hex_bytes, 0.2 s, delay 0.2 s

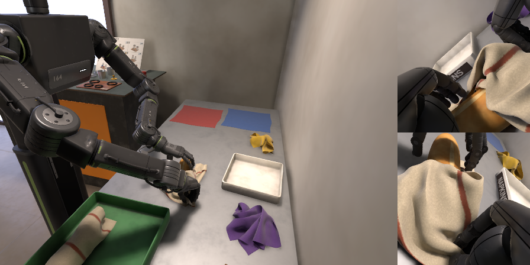R -29 569 573, 1 100 1, 57 -2 82, 1, tips 12 28 105, 18 42 105, 3 42 105, -11 38 102, -23 40 92. L -53 545 703, 29 96 -4, -95 29 13, 68, tips 12 1 104, 18 -80 105, 3 -79 105, -11 -80 102, -23 -79 90. Base. Camera 1383, 1 48 88, 100 -3 0

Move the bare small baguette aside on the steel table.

800800800800800800FFF800800800800800800800800800800800800800800800806805816800800800285800800800800800800800800800800800800800800800800800800
